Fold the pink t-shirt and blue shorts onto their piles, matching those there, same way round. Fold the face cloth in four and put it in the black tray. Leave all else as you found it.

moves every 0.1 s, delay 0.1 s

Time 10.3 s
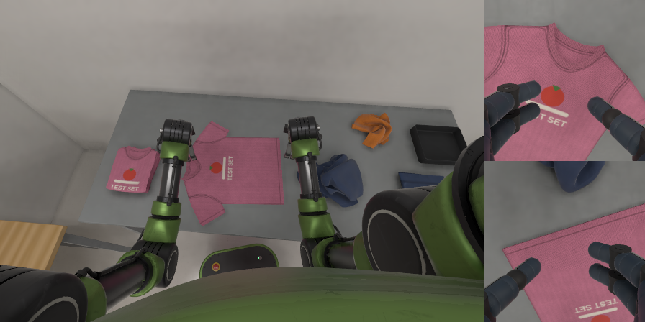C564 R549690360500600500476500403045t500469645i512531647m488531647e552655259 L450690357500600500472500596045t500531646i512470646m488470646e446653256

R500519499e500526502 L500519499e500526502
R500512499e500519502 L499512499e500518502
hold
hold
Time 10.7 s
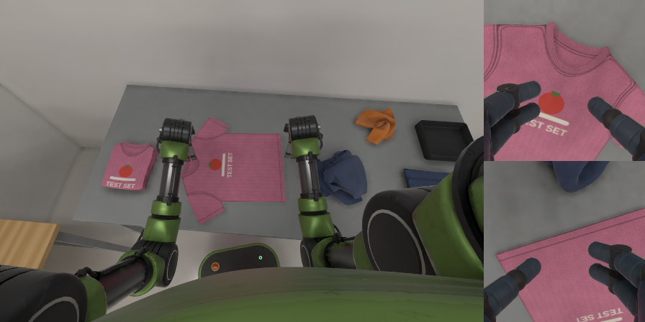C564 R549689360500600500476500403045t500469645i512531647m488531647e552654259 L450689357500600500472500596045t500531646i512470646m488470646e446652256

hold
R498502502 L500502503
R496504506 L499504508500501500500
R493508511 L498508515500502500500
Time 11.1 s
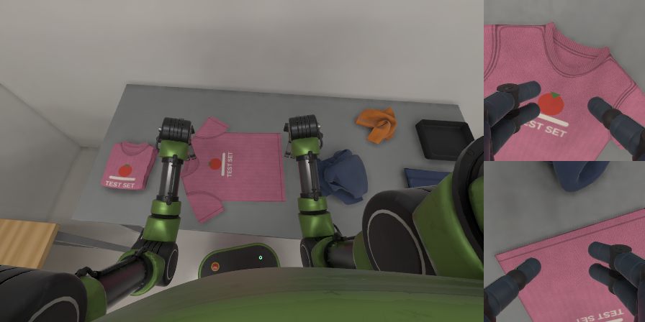C563 R548689361500600500476500403045t500469645i512531647m488531647e552654260 L450689359500600500472500596045t500531646i512470646m488470646e446652258

R492511515 L497511519500503500500
R490514517500499500500 L496515522500503500500
R490516518 L496517524501503500500
R490519518 L496519523501503500500
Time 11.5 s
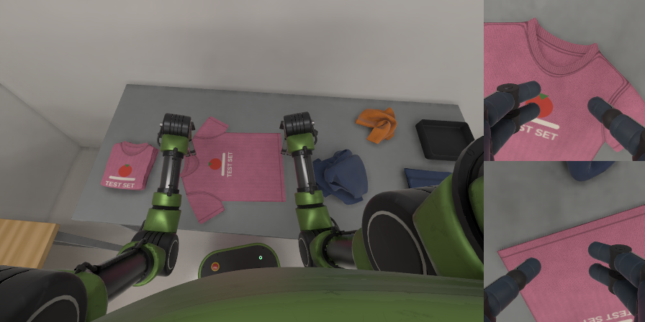C564 R545693366500600500477500403045t500469645i512531647m488531647e552654264 L449693365500600500475500597045t500531646i512470646m488470646e446650262

R491520517501499500500 L497520522501503500500
R492521516 L498521520
R493521515 L498522518500502500500
R494522514500499501500 L499522516500502500500
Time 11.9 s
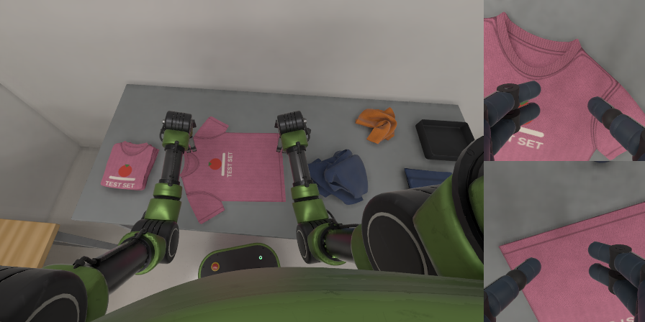C564 R543700372501600500478500403045t500469645i512531647m488531647e551653269 L448700373500600500478500598045t500531646i512470646m488470646e446648268

R495523512500498501500 L499523514500503500500
R496524511 L500524513
R497525509 L500525510501502500500
R497524508501499500500 L500524508501502500500
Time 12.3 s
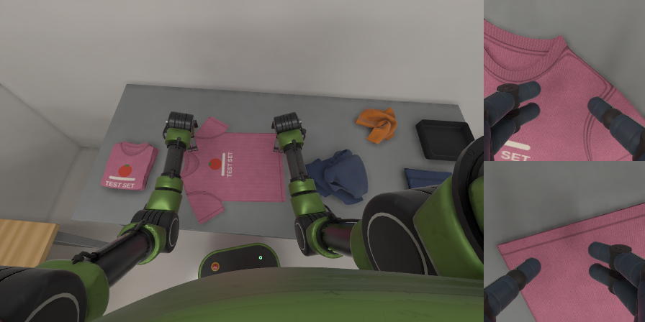C564 R541709376500600499479499402045t500469645i512531647m488531647e550652273 L448709378500600499481501598045t500531646i512470646m488470646e446646274

R498523506 L500523506
R499520504501499500500 L500520504
R499515503500499500500 L500515502
R500509501 L500509500
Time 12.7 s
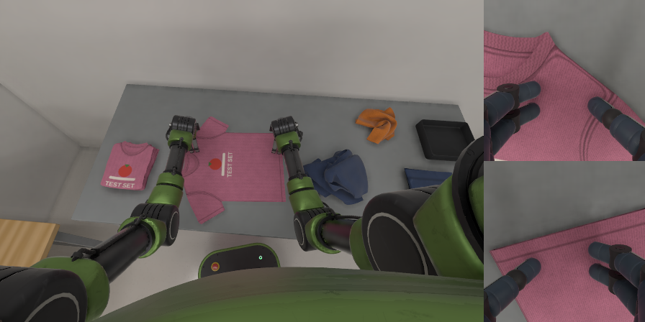C564 R540717379500600500480500402045t500469645i512531647m488531647e549652276 L448717380500600500482500598045t500531646i512470646m488470646e446644278

hold
R500500499
hold
hold
R500500499 L500500499
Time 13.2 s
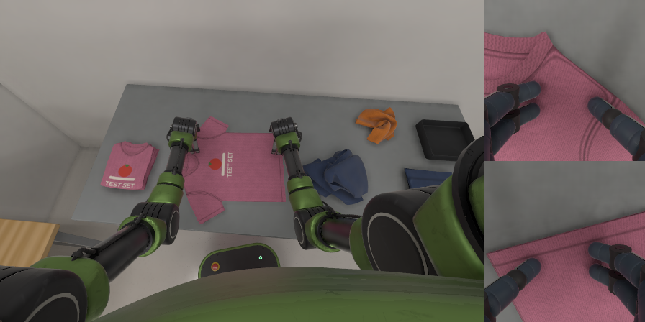C564 R540718379500600500481500402045t500469645i512531647m488531647e549652277 L448718380500600500482500598045t500531646i512470646m488470646e446644278

R500501499 L500501499
R500503499 L500502499
R500503499 L500503499
R500503499 L500503499
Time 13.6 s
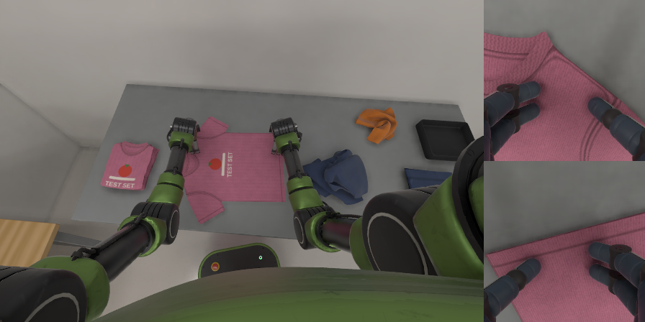C564 R540719379500600500481500402045t500469645i512531647m488531647e549652277 L448719380500600500482500598045t500531646i512470646m488470646e446644279

R500503499 L500503499
L500503499
hold
L500501499
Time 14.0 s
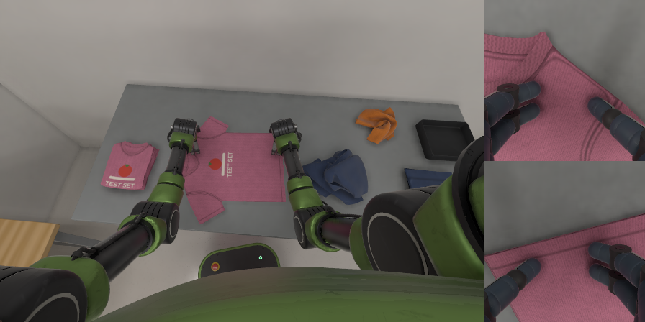C564 R540720379500600500481500402045t500469645i512531647m488531647e549651277 L448720381500600500482500598045t500531646i512469646m488469646e446644279

R500502499
L500502499
Lt500501500
Li500500501m500500501
hold
Rt500499500
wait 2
Rt500503500i500497500m500497500 Lt500497500i500503500m500503500
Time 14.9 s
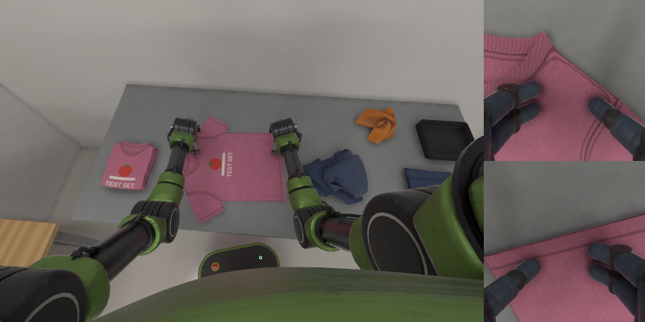C563 R540720380500600499481499402045t500468645i512531647m488531647e549651278 L448720381500600500482500598045t500532645i512469647m488469647e446644280

Rt500509498i500493498m500493498 Lt500492498i500507499m500507499
Rt500515496i500488497m500488497 Lt500487497i500511498m500511498
Rt500513497i500489498m500489498 Lt500489497i500510498m500510498
R500501499t500510498i500491499m500491499 Lt500490498i500509498m500509498
R500501499t500504500i500495500 Lt500496500i500505500m500505500
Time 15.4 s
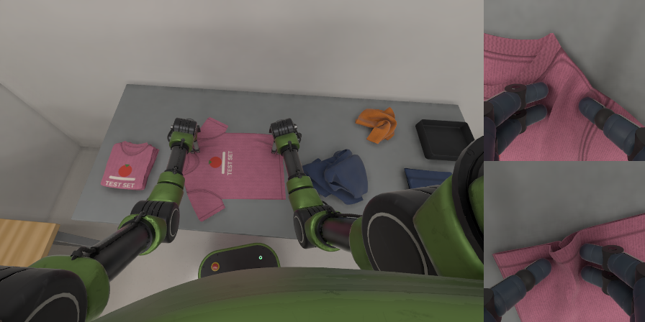C564 R540720379500600499481499402023t500481642i512521644m488521644e549651278 L448720381500600500482500598026t500521643i512478645m488478645e446644280

Rt500500501i500498501m500498501 L500501499t500500501i500502501m500502501
R500501499t500498502 Lt500502502m500500501
Rt500497502i500501501m500501501 L500502499
R500502500i500501501m500501501 Lt500502501i500499501m500499501
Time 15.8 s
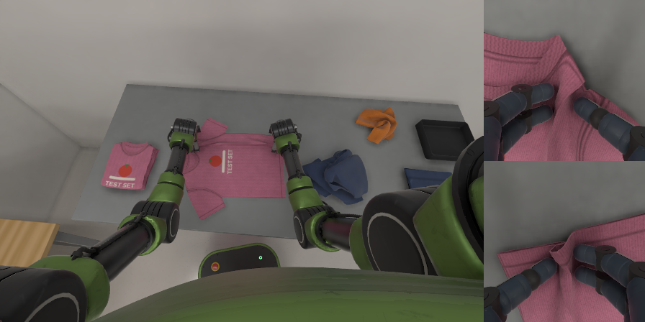C563 R540720379500600500481500402016t500484643i512517645m488517645e549651278 L448720381500600500482500598019t500518643i512482645m488482645e446644280

Rt500498501
Rt500498501i500502501m500502501 Lt500502501
R500503499t500498501i500502501m500502501 Li500499501m500499501
Rt500496501i500504501m500504501 L500503499t500503501i500497501m500497501
R500502499t500494501i500506501m500506501 Lt500505501i500495501m500495501
Rt500493501i500506501m500506501 Lt500505501i500494501m500494501
Rt500493501i500506501m500506501 Lt500505500m500494501
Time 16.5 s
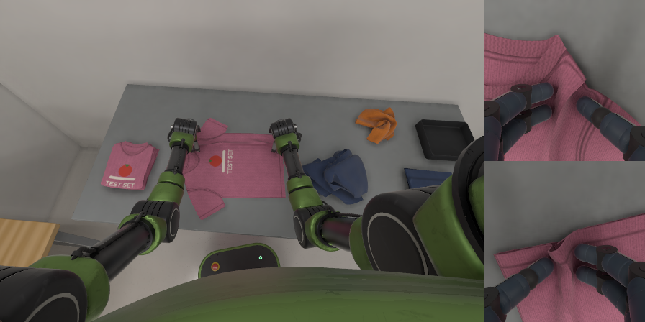C563 R540720380500600500481500402021t500480644i512519645m488519645e549651278 L448720381500600500482500598023t500521645i512481646m488481646e446644280

Ri500506502m500506502 L500502498t500505500i500494501m500494501
Rt500501500i500501501m500501501 Lt500501501i500497502m500497502
Rt500508498i500496499m500496499 Lt500496499i500501500m500501500
Rt500514496i500491498m500491498 L499503497t500489497i500507499m500507499
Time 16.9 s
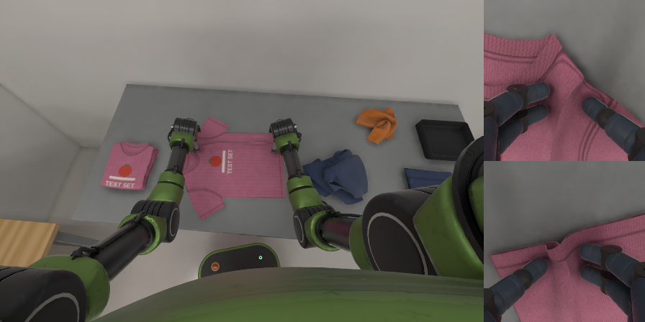C564 R540720380500600500481500402029t500476645i512522646m488522646e549651278 L448720381500600500482500598031t500525645i512478646m488478646e446644280

Rt500515495i500489497m500489497 Lt500483494i500512497m500512497
Rt500515494i500487496m500487496 Lt500480492i500516495m500516495
Rt500509497i500491498m500491498 L500501499t500486494
Rt500501501i500497501m500497501 Lt500495499i500506499m500506499
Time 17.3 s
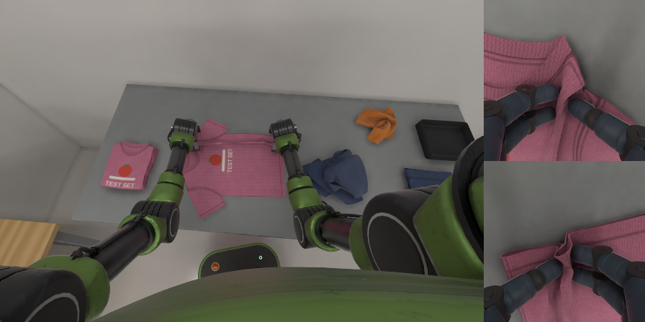C564 R540721379500600499481499402002t500492640i512511643m488511643e549651278 L448721381500600500482500598003t500509640i512488643m488488643e446644280

R500501499t500498503i500500502m500501502 L500501499t500501502i500501501m500501501
Rt500497503i500501502 Lt500503503i500499502m500499502
Rt500497502i500502501m500502501 Lt500504503m500498502
R500503499m500502502 Lt500504503i500498502m500497502
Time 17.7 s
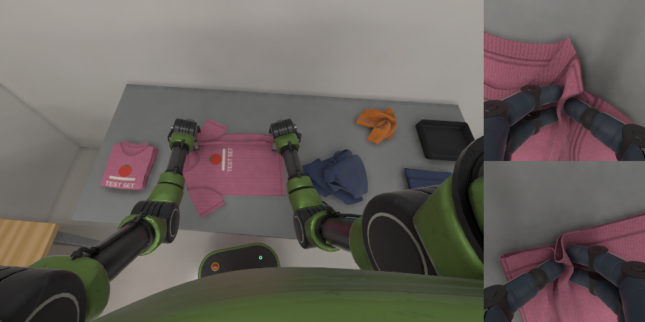C564 R540721380500600500481500402002t500491642i512510644m488510644e549651278 L448721381500600500482500598001t500508641i512490644m488490644e446644280

Rt500497502i500503502 L500503499i500497502
Rm500503502 Lt500503501
Rt500495502i500504502m500504502 Lt500504502i500496502m500496502
R500503498t500493502i500506502m500506502 L500503499t500506502i500494502m500494502
Rt500493502m500506502 Lt500506502i500493502m500493502
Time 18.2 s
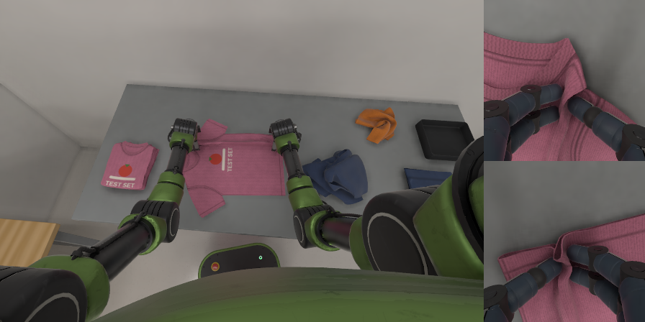C563 R540720380500600500481500402005t500489644i512511645m488511645e549651278 L448721381500600500482500598006t500512644i512489645m488489645e446644280

R500503498t500493502i500507502m500507502 L500503498t500507502i500493502m500493502
Rt500493502m500507502 Lt500506502i500493502m500493502
R500503498t500497501i500502501m500503501 L500503497t500499500i500499501m500499501
R500503498t500501500i500500501m500499500 Lt500495498i500503499m500503499
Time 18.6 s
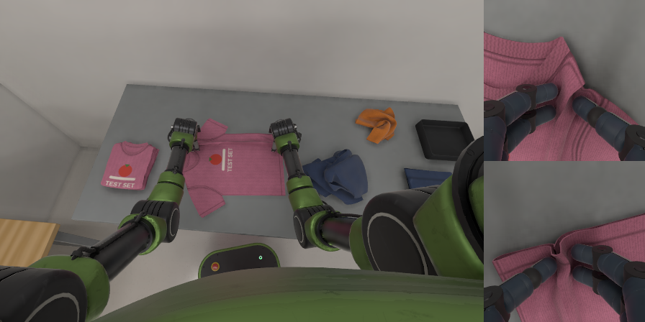C563 R540720380500600500481500402014t500484645i512515646m488515646e549651278 L448720382500600501482500598014t500516645i512485646m488485646e446644280

Rt500506498i500496499m500496499 Lt500491496i500507498m500507498
Rt500510497i500493498m500492498 L499502498t500491496i500507498m500507498
R500502499t500516493i500488495m500488495 Lt500488495i500510497m500509497
Rt500517491i500486494m500486494 L499501499t500486494i500511496m500511496
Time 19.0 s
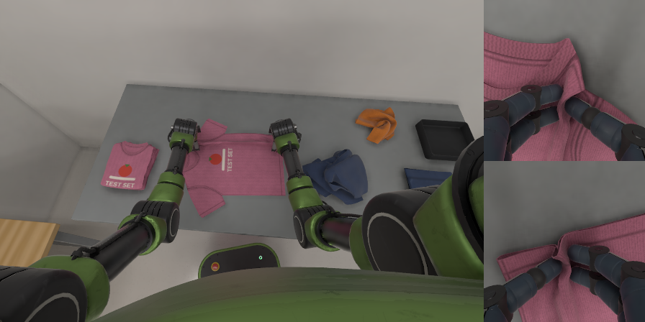C563 R540720380500600500481500402002t500491643i512510644m488510644e549651278 L448721381500600500482500598000t500508642i512491644m488491644e446644280

R500501499t500518490i500485493m500485493 L500501499t500483491i500514494m500514494
Ri500485494 L500502499t500482490i500515493m500515493
R500502498 Lt500483491i500514494
Lm500514494
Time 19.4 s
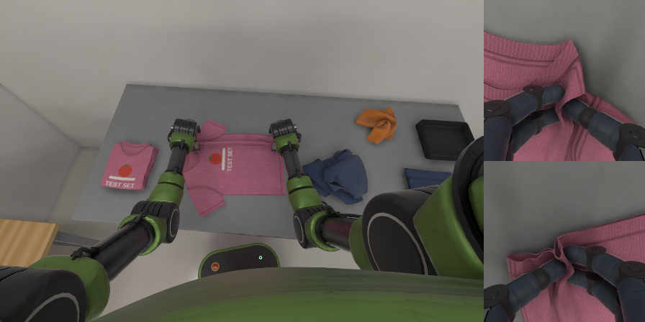C564 R540721379500600500481500402000t500493641i512508644m488507643e549651278 L448721381500600500482500598000t500506641i512492644m488492644e446644280

R500502499m500486494 Lt500484491
hold
Lm500513494
R500503499t500516491 Lt500485492i500513495
Rt500518490i500485493 Lt500483491i500515494m500515494
R500502499m500485493 L500503499t500482490i500515493m500515493
hold
Li500515493m500515493
L500502499
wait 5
R500498499 L499498499
R500493500 L499493500
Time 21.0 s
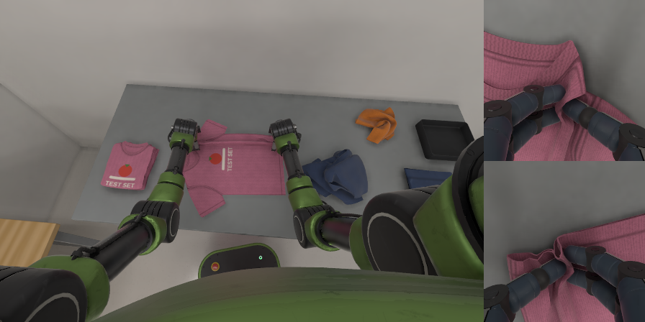C563 R540721380500600500481500402000t500493641i512508644m488507644e549651278 L448721381500600500482500598000t500506642i512492644m488492644e446644280

R500485501500499500500 L499485500
R499478502 L498477500
R499472502501499500500 L497472500i500515493
R498469503501499500500 L496470500500499500500
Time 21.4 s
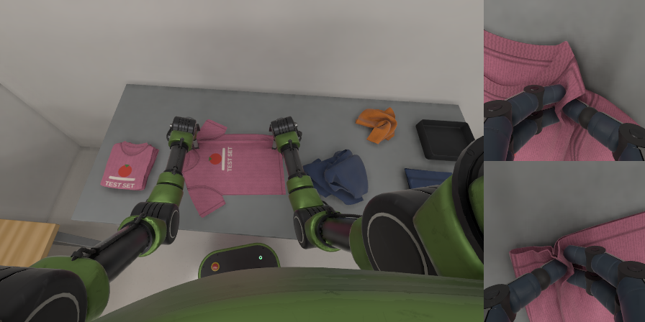C564 R540716380500600500482500402000t500494641i512508644m488507644e549651277 L448716381500600500482500598000t500506642i512493644m488492644e446644278

R497469504 L496470501
R496470506500498500500i500485493 L495470501
R494471508 L494471502500498500500
R493472509500498500500 L492472502
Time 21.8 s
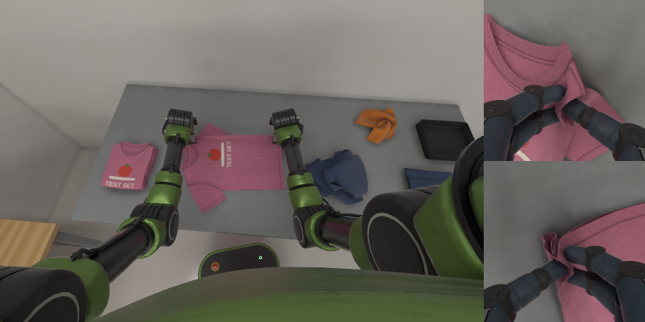C564 R539706382500600500483500401000t500494641i512508644m488507644e549651279 L446705382500600500481500598000t500506642i512493644m488492644e445645278

R491472510500498500500 L490472501500497500500
R490473510500498500500 L489473501500497500500
R488473511500497500500 L488473502500497500500
R486473513500497500500 L487474502500497500500
